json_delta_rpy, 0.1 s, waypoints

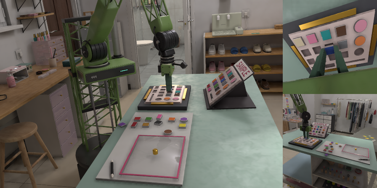R 723 155 41, 0 0 -100, 78 -63 0, 25. Base. Camera 1817 -479 495, -86 38 -34, 43 90 -10

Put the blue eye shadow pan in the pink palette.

{"arm": {"position": {"x": 1.0, "y": 1.1, "z": -8.7}, "rotation": {"roll": -0.2, "pitch": 0.0, "yaw": 0.4}, "grip": 0.00}, "base": {"forward": -0.2, "left": 0.3, "turn_left": 0.0}}
